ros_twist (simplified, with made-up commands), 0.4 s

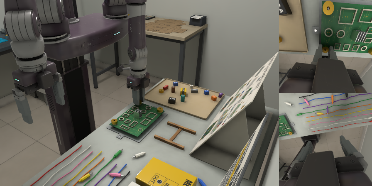R 299 -428 243, 0 1 -100, 0 -100 -1, 94. L 298 15 41, 1 0 -100, -12 -99 0, 23. Base. Camera 833 -740 606, -50 71 -50, 82 57 -2

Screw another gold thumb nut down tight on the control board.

right_twist: {linear: {x: 0.000, y: -0.001, z: 0.000}, angular: {x: 0.00, y: 0.00, z: 0.00}}
right_gripper: {position: 0.094}
left_twist: {linear: {x: 0.001, y: 0.002, z: 0.000}, angular: {x: 0.00, y: 0.01, z: 1.11}}
left_gripper: {position: 0.033}
cmd_vel: {linear: {x: 0.000, y: 0.000}, angular: {z: 0.000}}
